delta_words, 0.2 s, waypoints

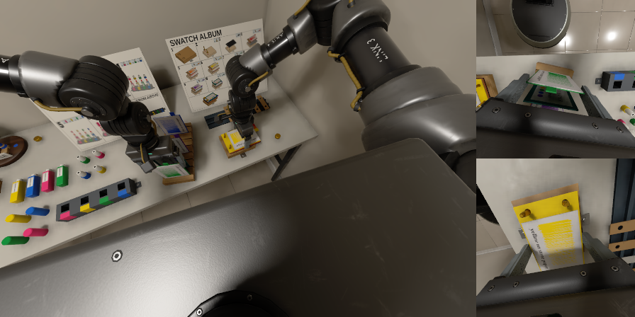R 14 579 381, 1 100 1, -41 0 91, 99. L -237 483 201, 2 99 -12, -99 0 -16, 99. Base. Head -18 65. Camera 1427, 0 90 43, 100 0 0

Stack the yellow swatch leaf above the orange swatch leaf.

R right 0 close 5 L near 1 tipaway 0 close 5 B500500500
